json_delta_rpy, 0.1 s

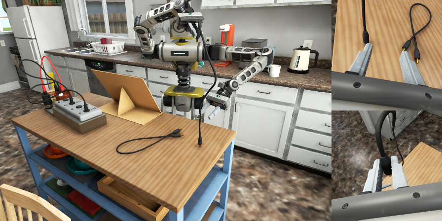R 528 182 1386, 69 48 -54, 57 -82 0, 17. L 531 234 1019, 71 -50 -50, -57 -82 0, 50. Base. Camera 1483 342 1471, -87 -28 -41, -30 95 -3

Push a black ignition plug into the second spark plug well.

{"right": {"grip": 0.00}}
